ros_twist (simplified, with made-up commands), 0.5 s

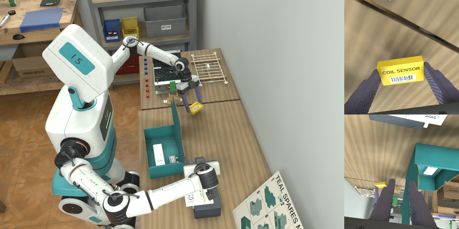R 524 -162 196, -14 75 -64, -98 -18 0, 26. L 533 339 51, 25 -26 -93, 73 68 0, 83. Base. Camera 505 -938 1212, -6 72 -69, 100 3 -5

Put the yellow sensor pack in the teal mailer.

right_twist: {linear: {x: 0.000, y: 0.000, z: 0.000}, angular: {x: 0.00, y: 0.00, z: 0.00}}
right_gripper: {position: 0.026}
left_twist: {linear: {x: -0.223, y: -0.061, z: 0.111}, angular: {x: 0.20, y: 0.26, z: 0.54}}
left_gripper: {position: 0.080}
cmd_vel: {linear: {x: 0.000, y: 0.000}, angular: {z: 0.000}}
